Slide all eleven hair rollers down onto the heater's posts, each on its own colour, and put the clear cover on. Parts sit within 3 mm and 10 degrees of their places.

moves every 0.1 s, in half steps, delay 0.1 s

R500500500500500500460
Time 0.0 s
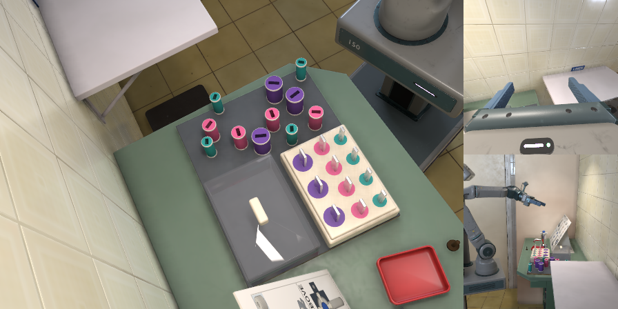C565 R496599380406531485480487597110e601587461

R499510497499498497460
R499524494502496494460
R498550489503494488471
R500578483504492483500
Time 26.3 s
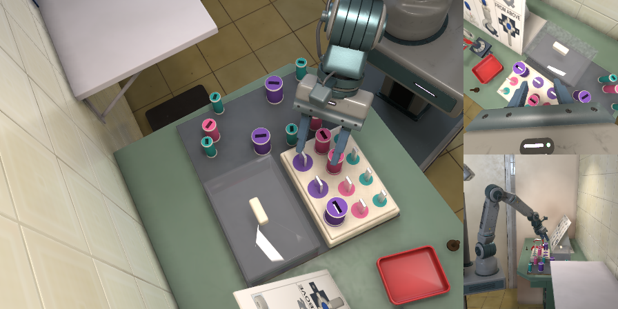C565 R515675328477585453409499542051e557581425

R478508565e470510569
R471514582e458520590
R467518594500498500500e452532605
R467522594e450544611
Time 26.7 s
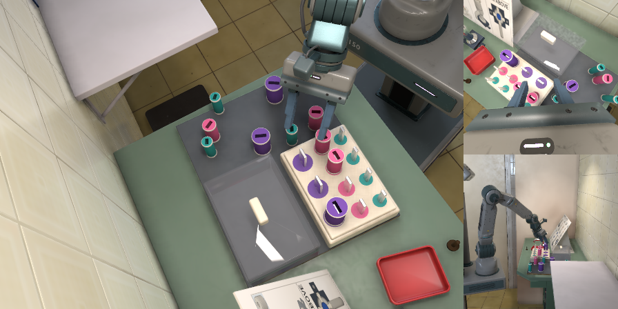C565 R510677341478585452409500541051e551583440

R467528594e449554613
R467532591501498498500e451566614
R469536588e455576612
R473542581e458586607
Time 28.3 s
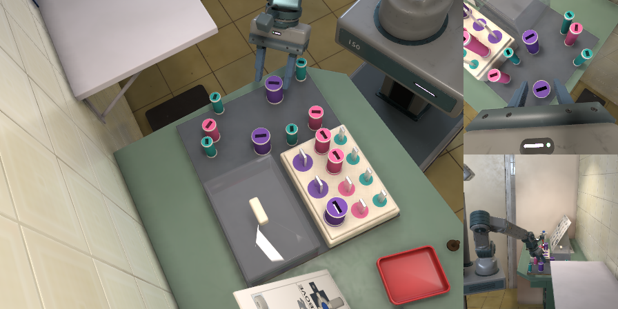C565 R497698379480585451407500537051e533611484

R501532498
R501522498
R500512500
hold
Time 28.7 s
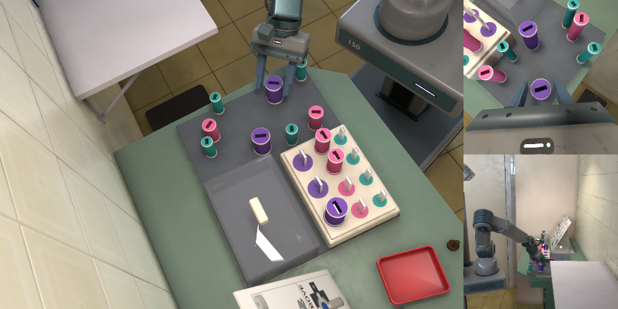C565 R497704379480585451407500537051e530610480

hold
hold
R502500501502500501460
R500500500502500501460
R500498500500500500460
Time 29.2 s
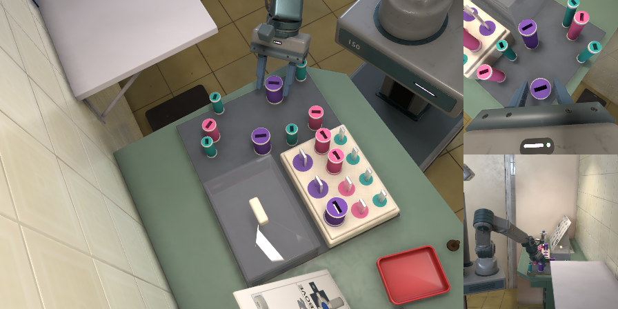C565 R497705379479585451407499537037e530609480

R500500500500500500490
R500494500500500500490
R499482497500500500490
R501462491500502500500
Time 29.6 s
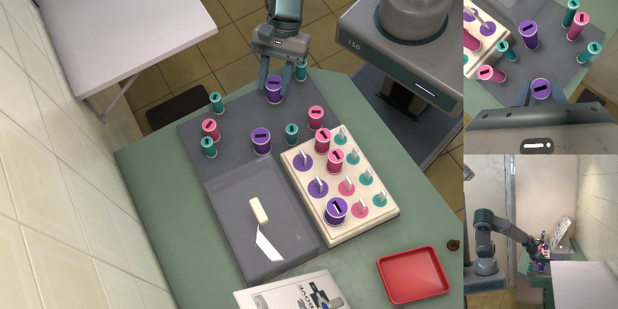C565 R497704379479585451407499537037e530609480

R505442482
R511432466500508500500
R514434451498518499500
R517442439500528500500
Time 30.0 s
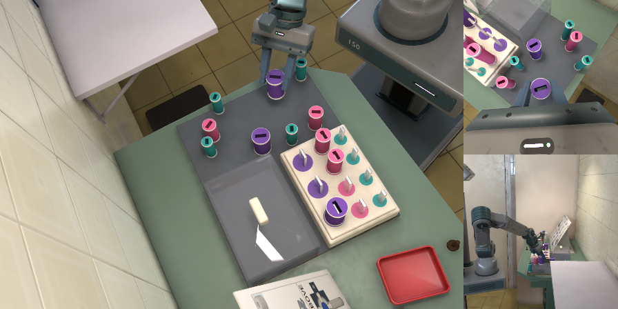C565 R498691374477585452409499542037e534607480

R520450431499534502500
R521458427499536502500
R522464425500536500500
R523468424500536500500e569444378
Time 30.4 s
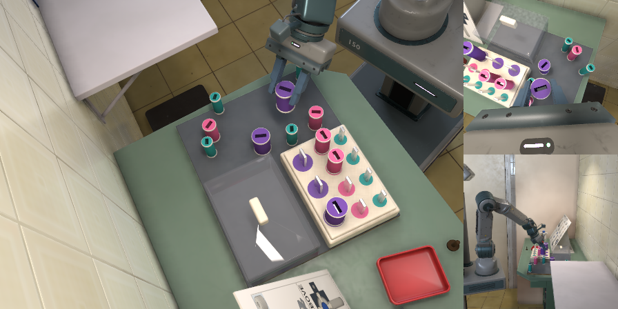C565 R503681359465585460423499564037e544590459

R524472422499536502500e576454375
R521480434499530502500e568470394
R511488456500520500500e552484427
R506494473500512500500e546492444
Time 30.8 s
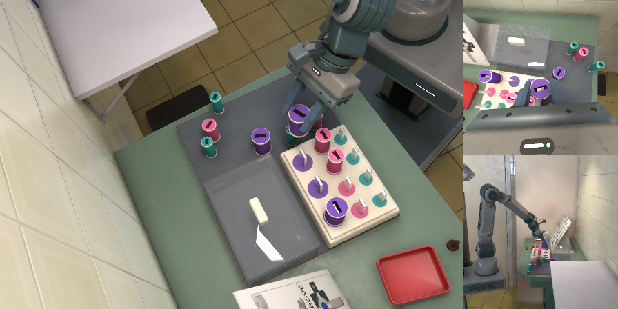C565 R507676343456584469440498580037e559580433

R507494476498510499500
R508494474500512500500e513500470
R507494476500512500500e485504483
R508496474500512500500e459506489
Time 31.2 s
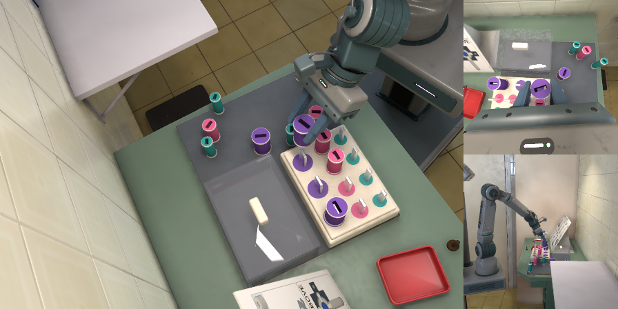C565 R509675338454584473448499585037e566579423

R512498462500518500500e428514482
R515502450500524500500e416524464
R517508446500526500500e425528446
R519518450499530502500e437532433
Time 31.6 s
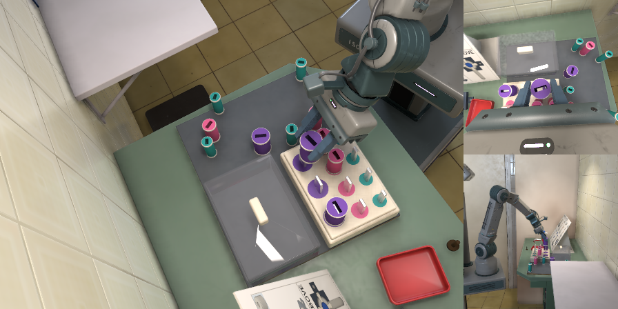C565 R511675329450584480461499592037e552582419

R517524458499530502500e451532430
R509522472500524500500
R505514489500514500500
hold
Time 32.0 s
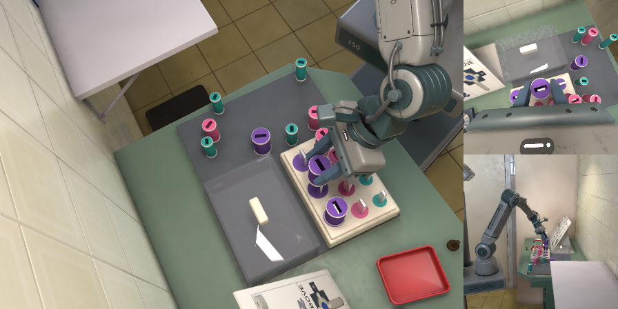C565 R514679321447584490480499598037e542588406

hold
R501500498500500500500
hold
hold
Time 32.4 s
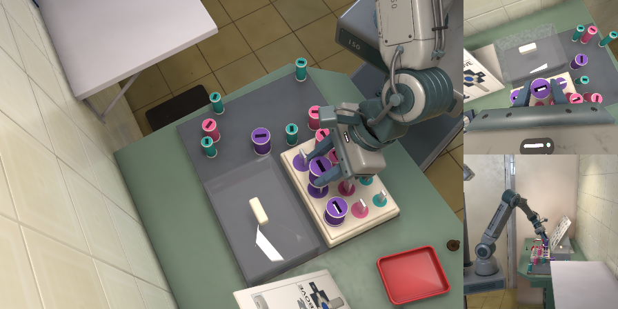C565 R514680321446584491481499598037e541589404

R502502501
R502508501498498499500
R502514501
R500518500
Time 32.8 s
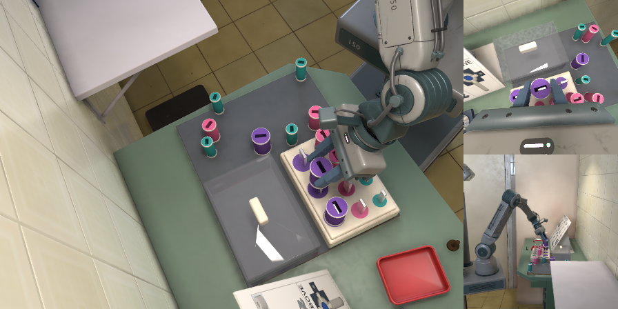C565 R514681321447584490480500598037e541589404

R500526500
R500534500
R499538502
R502538501
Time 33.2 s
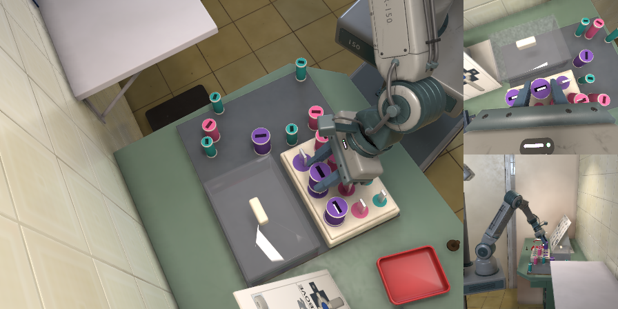C565 R514687321447584490480500598037e539591402

R502532501
R500522500
R500510500
hold
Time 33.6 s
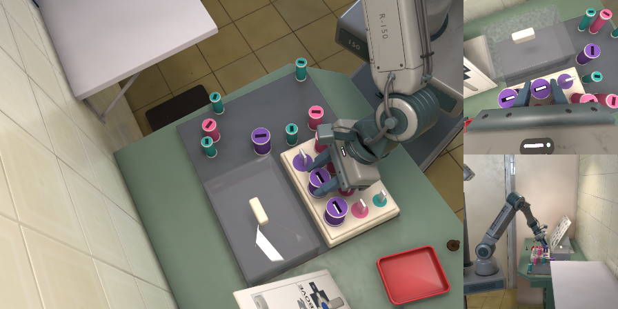C565 R514693321447584490480500598037e536593398

hold
R500502500501500498510
R500502500501500498508
hold
hold
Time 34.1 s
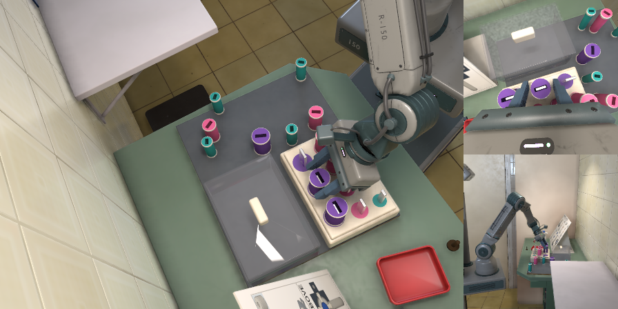C565 R514694321447584490480499598045e536593398

R500496500
R500486500
R500470500
R499448502e518482527
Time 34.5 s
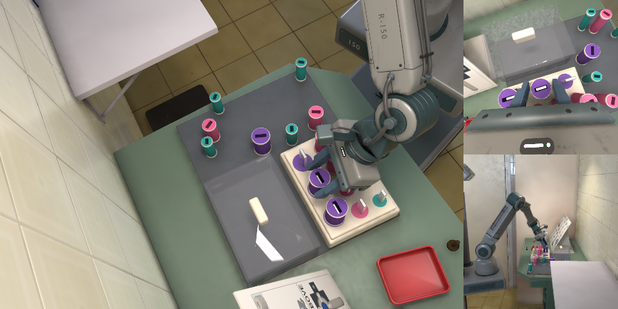C565 R514692321447584490480499598045e536593399

R495432507e526478537
R487432515499502502500e531476540
R476442525499504502500
R460458541500506500500
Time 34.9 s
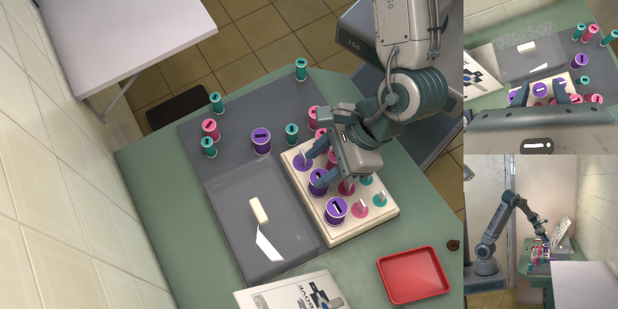C565 R513679323447584490481500598045e542588406

R447472556500506500500
R438488566
R431504572499504502500
R428514574501506503500
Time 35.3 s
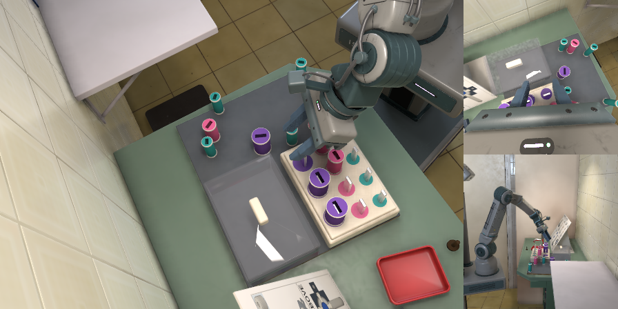C565 R503673334446584492484500599045e549584416

R429522572502506501500e501496527
R431526572500506500500e490500525
R430530573499506502500e487502523
R431534572
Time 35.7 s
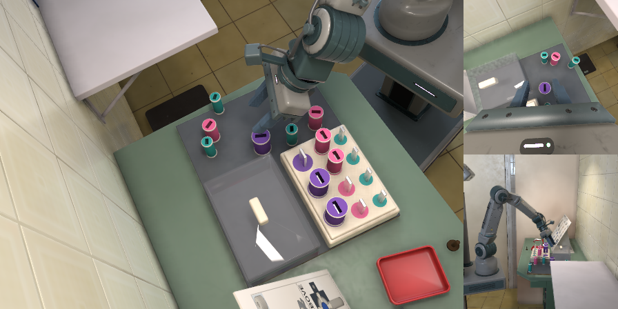C565 R487677350445584494488499599045e550583422

R433536570502504501500
R435538567502506501500
R440540563499506502500
R451540554499506502500
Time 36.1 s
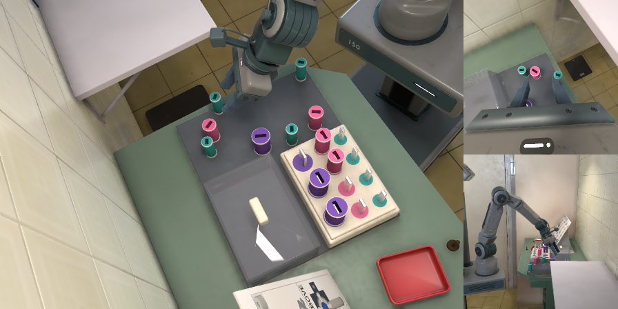C565 R472685365444583496492499600045e545584426

R463538540
R477530523502504501500
R489518512
R497508505e489506505
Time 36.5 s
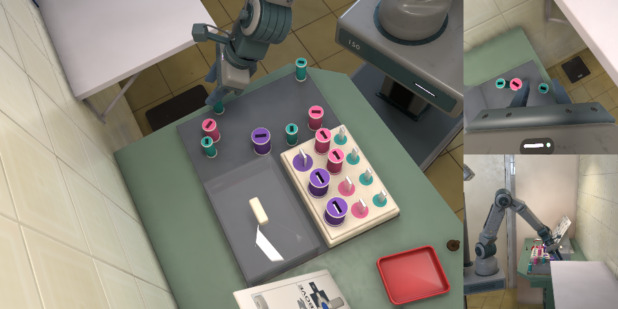C565 R464694374444583498496499600045e537588428

R499502502
hold
hold
R500512500499500502493
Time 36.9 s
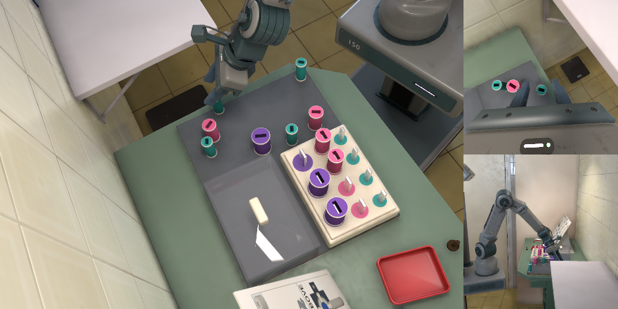C565 R463694375443582499496499600045e536588428

R500524500
R500534500
R500536500
R500532500
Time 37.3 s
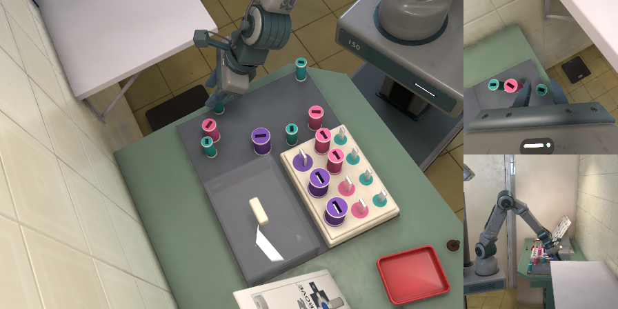C565 R463699375443582498496499600038e533590428

R500522500
R502512501
R500504500
hold
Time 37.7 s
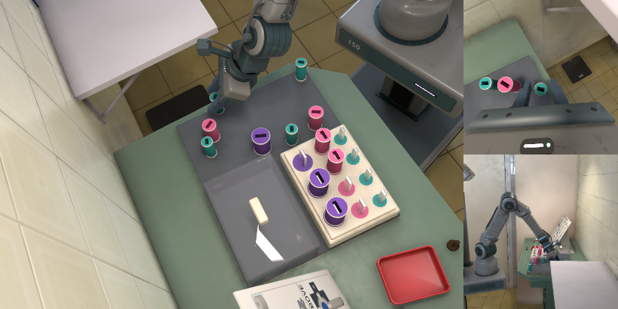C565 R463704375443582498496499600038e529592427

hold
R500498500500500500462
hold
R500500500
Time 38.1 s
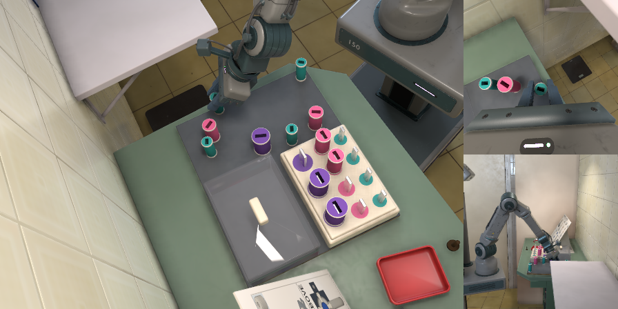C565 R463704375443582498496499600023e529592427

hold
R500498500
R503488499
R508472496
R525452485500498500500
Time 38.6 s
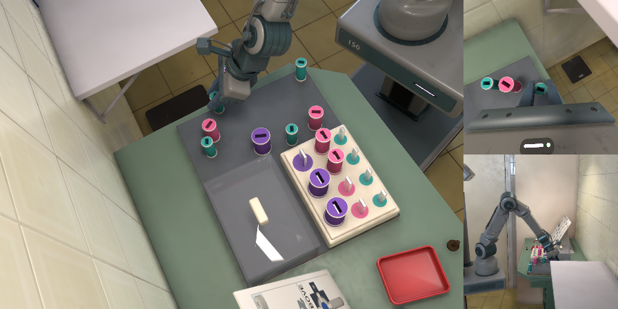C565 R464702375443582498496499600023e530591427

R543440476500496500500
R564440464500490500500e575466496
R577446455500482500500e581468495
R583454453500478500500
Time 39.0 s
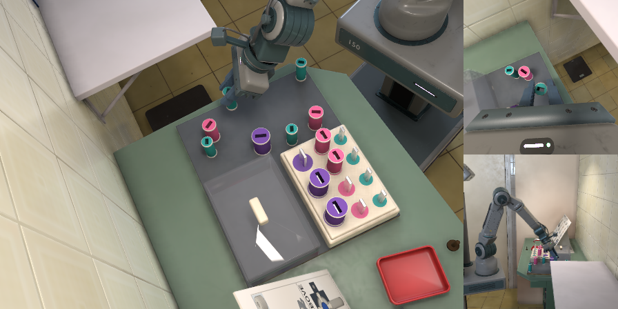C565 R474690368443582495490499600023e543585426

R586458449500476500500
R588462449500474500500
R588464449500474500500
R589466447500474500500
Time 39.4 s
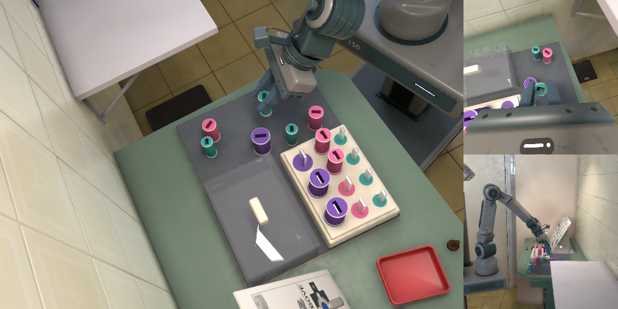C565 R493681358444582485472499596023e565579423

R589470447501474498500
R589472447499474497500
R589476447498474499500
R591486448500474500500
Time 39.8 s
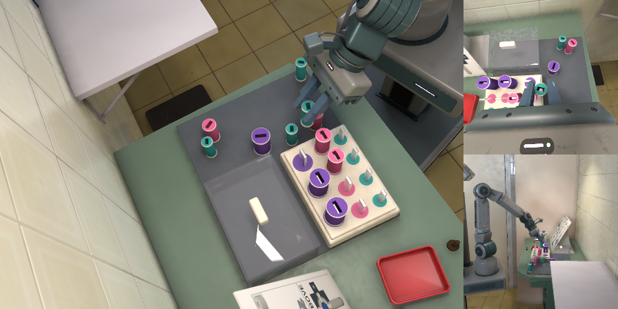C565 R513674346449582474454499589023e587579419

R587498451501474498500
R572514459501474498500e507500505
R550528469498474499500e493500495
R527530482498482499500
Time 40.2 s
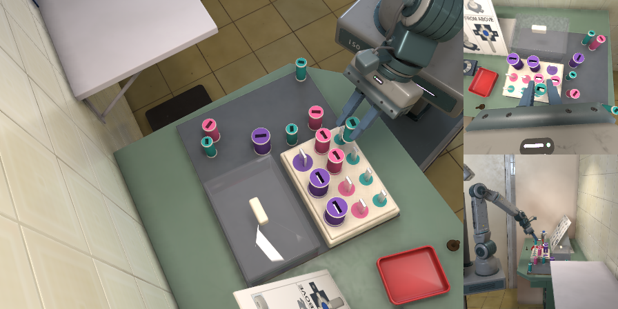C565 R530675336455582465438499578023e593579421

R512524493500488500500
R504512498500494500500
hold
hold
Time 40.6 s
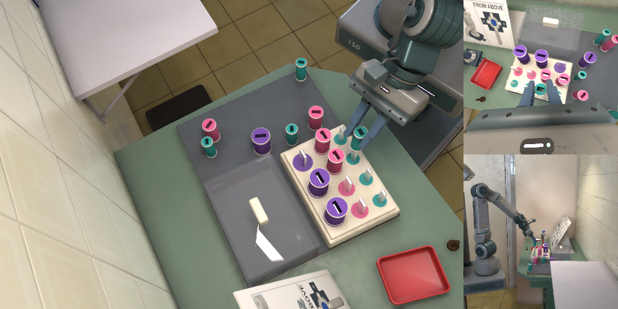C565 R533679335458582461432499573023e591579420

hold
R500506500501498498500
R500512500
R497516501
R500518500
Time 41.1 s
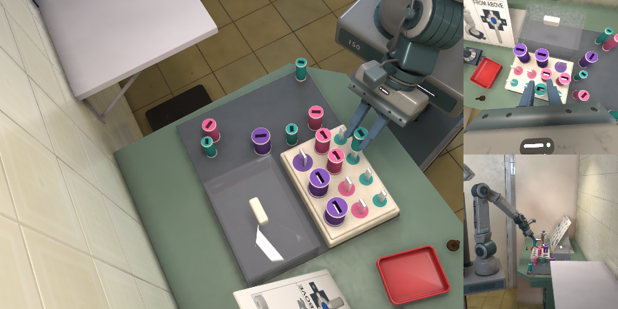C565 R533681335459582461431499573023e589579420

R500524500
R500532500
R500536500
R500540500
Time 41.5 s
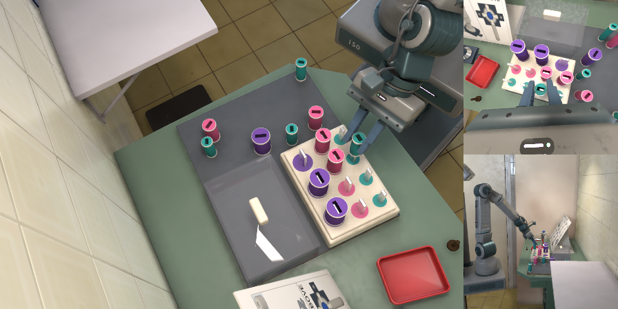C565 R533686335459582461431499572023e587579416

R500534500
R500524500
R499512502
R499504502
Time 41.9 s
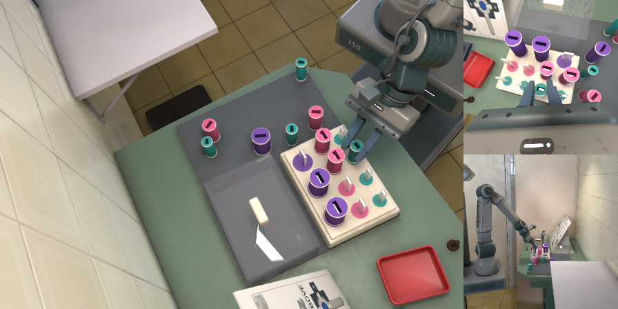C565 R533693334459583462431499572023e591581408

hold
hold
R500502500500500500510
R500502500500500500508
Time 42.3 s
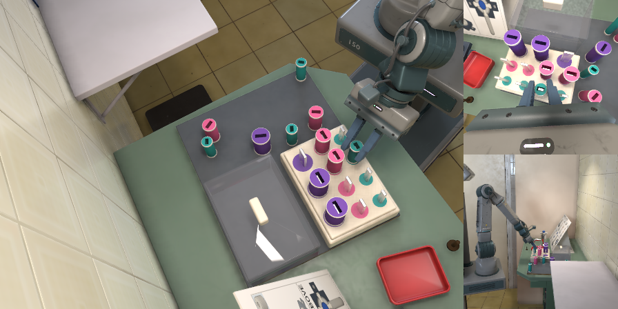C565 R533693335459582461431499572023e591581407

R500502500
hold
hold
hold
Re484496506
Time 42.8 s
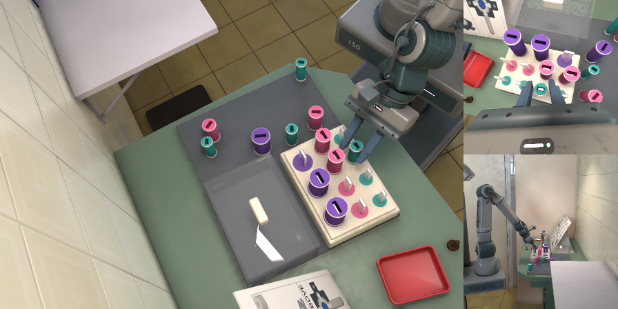C565 R533694335459582461431499572031e592581407

hold
R499496502
R500486500e470492526
R500470500e446488548
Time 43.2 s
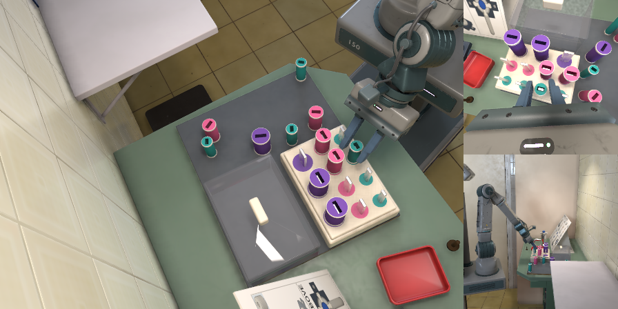C565 R533693335458582462431499573031e589581408

R496450502501498498500
R496440502e364496596
R482444505500494500500e374510586
R470456508500490500500e403516571
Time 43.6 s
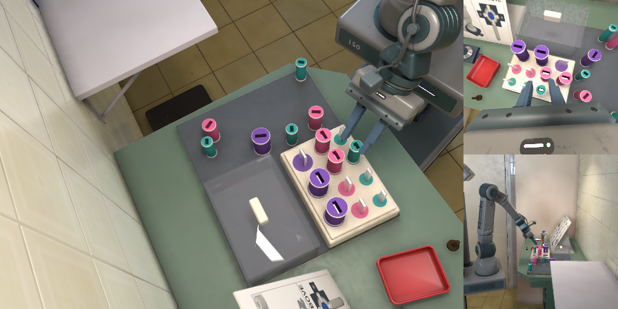C565 R531681335460583461429499571031e562579428

R455474513500486500500e423520559
R437490518500484500500e433522551
R422508522500482500500e436524544
R415522524500482500500
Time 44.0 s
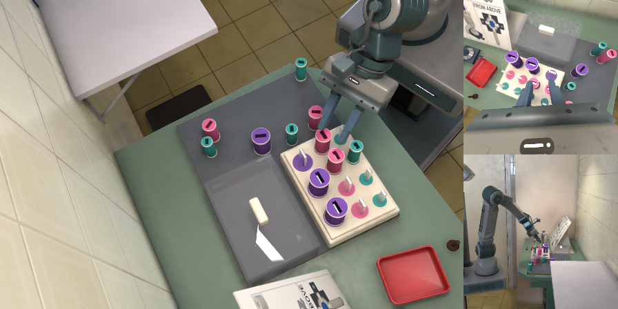C565 R520678338464583457423499563031e550583437

R413532525500482500500
R414538526500484500500
R420542525500484500500
R426544522500484500500
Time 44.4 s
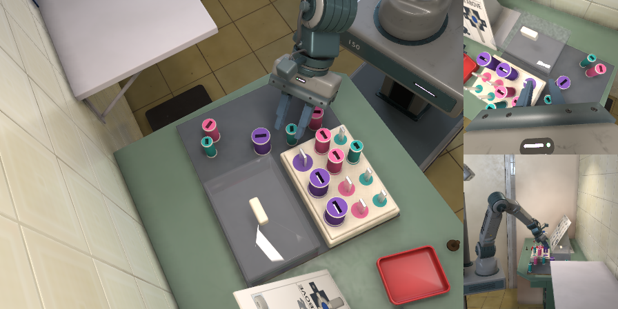C565 R502685344471583453415500553031e534591445

R440540517500484500500
R457534514500484500500
R474524509500488500500
R487516505500494500500
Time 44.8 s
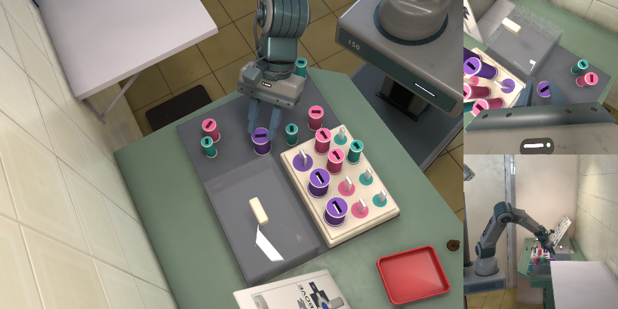C565 R490694347477583450409500542031e519603453

R494508501
hold
hold
hold
R500500500499498502521
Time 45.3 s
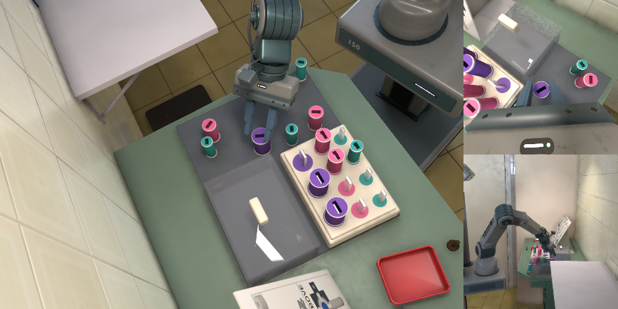C565 R489695348478583449408500540031e517606454

R500504500
R500508500
R501510498
R502516501
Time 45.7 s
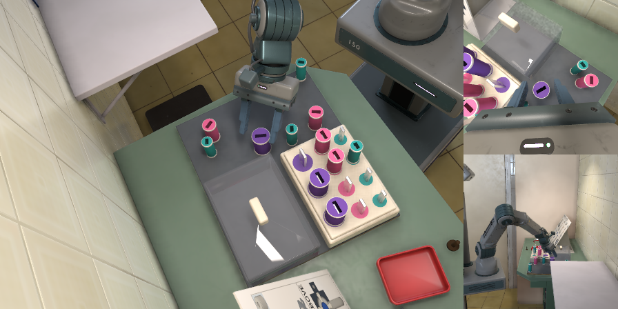C565 R489696348478583449408499539052e517606454

R502526501
R500534500
R500532500
R500522500
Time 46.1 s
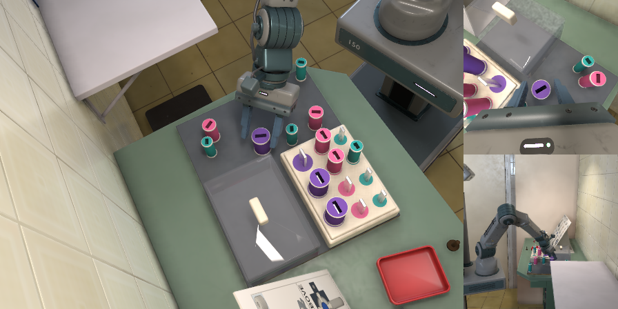C565 R489703348478583449408500539052e515606450

R500510500
R500504500
hold
hold
